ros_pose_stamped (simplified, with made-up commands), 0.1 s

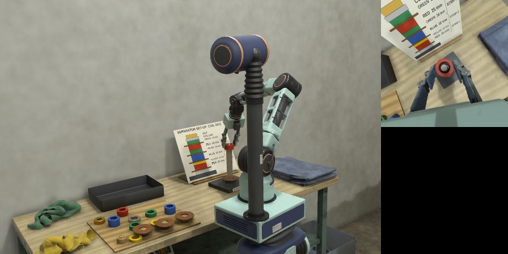R 531 -375 1106, 43 -18 -89, -39 -92 0, 52. Base. Camera -942 1148 1674, 74 -63 -22, -66 -75 -5
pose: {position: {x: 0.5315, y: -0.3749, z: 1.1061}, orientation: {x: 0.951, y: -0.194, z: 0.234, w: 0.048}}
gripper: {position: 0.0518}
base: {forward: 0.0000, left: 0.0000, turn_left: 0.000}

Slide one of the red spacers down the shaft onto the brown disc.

pose: {position: {x: 0.5315, y: -0.3749, z: 1.0801}, orientation: {x: 0.951, y: -0.193, z: 0.235, w: 0.049}}
gripper: {position: 0.0420}
base: {forward: 0.0000, left: 0.0002, turn_left: 0.000}
